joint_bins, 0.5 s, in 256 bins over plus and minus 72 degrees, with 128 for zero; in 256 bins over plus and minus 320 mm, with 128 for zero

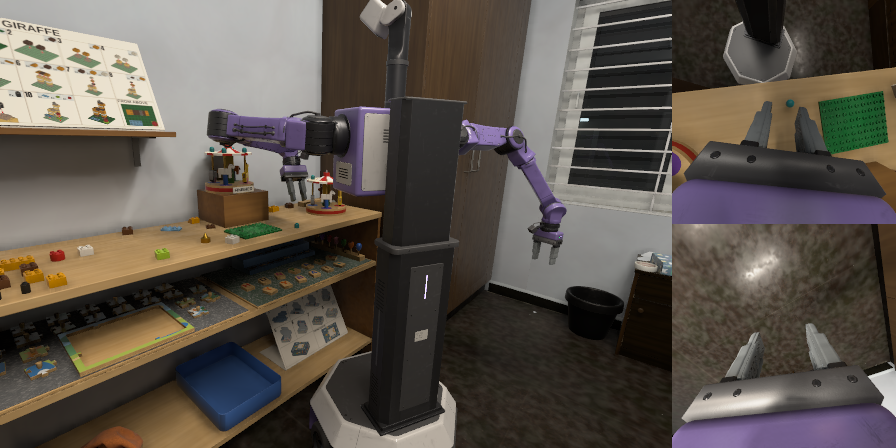R joints 143 83 -74 67 50 -41 -25, -15 -729 652, 0 0 -100, 100 7 0, 60. L joints 99 59 72 117 -29 -112 99, 348 208 891, -46 -5 -89, -12 99 1, 34. Torso joints 706. Base. Camera -896 618 1120, 88 -40 -24, -41 -91 3

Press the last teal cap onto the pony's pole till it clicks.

128 128 128 128 128 128 128 163 120 123 123 120 129 127 119 93 128 128 128 128
